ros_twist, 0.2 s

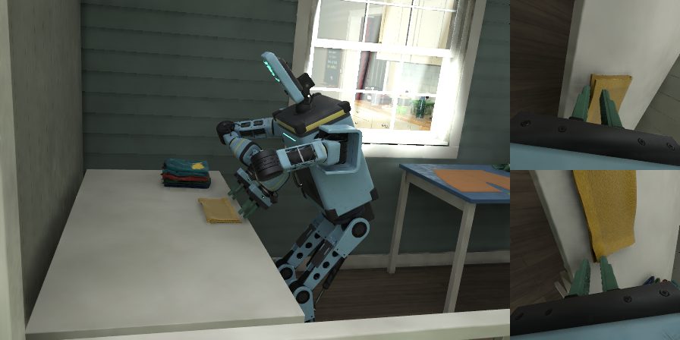R 372 -122 831, 64 0 -77, 77 2 64, 18. L 377 123 832, 65 1 -76, 76 2 65, 18. Base. Camera 846 1924 1514, -26 -93 -26, -97 25 8

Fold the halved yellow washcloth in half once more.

right_twist: {linear: {x: -0.025, y: -0.001, z: 0.043}, angular: {x: 0.01, y: 0.51, z: 0.00}}
right_gripper: {position: 0.018}
left_twist: {linear: {x: -0.028, y: -0.001, z: 0.043}, angular: {x: 0.03, y: 0.55, z: 0.00}}
left_gripper: {position: 0.018}
cmd_vel: {linear: {x: 0.000, y: 0.000}, angular: {z: 0.00}}
